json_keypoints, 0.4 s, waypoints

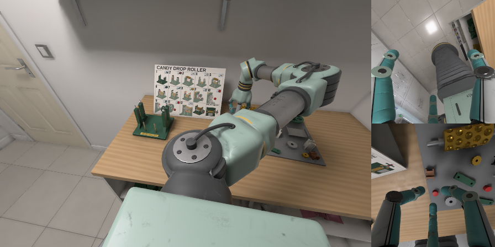R -124 -728 109, 0 0 -100, -73 68 0, 38, tips 0 -27 146, 24 13 146, -24 13 146. L 452 12 433, 0 0 -100, 0 -100 0, 142, tips 0 82 147, 71 -41 147, -71 -41 147. Base. Head -80 42. Camera 37 -86 585, 13 -73 -67, -98 -18 0
{"right": {"points": [-124.0, -727.3, 229.0, -102.9, -747.3, 109.0, -145.7, -707.7, 109.0], "thumb": [0.0, -27.3, 146.4], "index": [23.6, 13.4, 146.0], "middle": [-23.6, 13.4, 146.1]}, "left": {"points": [452.7, 11.4, 552.8, 452.5, -69.4, 432.7, 452.4, 92.7, 433.0], "thumb": [0.0, 82.0, 146.6], "index": [71.1, -41.0, 146.5], "middle": [-71.1, -41.0, 146.5]}, "base": [0.0, 0.0, 0.000], "head": [-1.394, 0.734]}

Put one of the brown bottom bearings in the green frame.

{"right": {"points": [-118.3, -744.9, 149.0, -93.1, -747.5, 28.1, -138.0, -709.8, 32.2], "thumb": [0.0, -27.4, 146.4], "index": [23.9, 13.5, 146.1], "middle": [-23.9, 13.5, 146.1]}, "left": {"points": [452.8, 11.5, 552.8, 452.6, -69.3, 432.7, 452.5, 92.8, 433.0]}, "base": [0.0, -0.1, 0.001], "head": [-1.392, 0.734]}
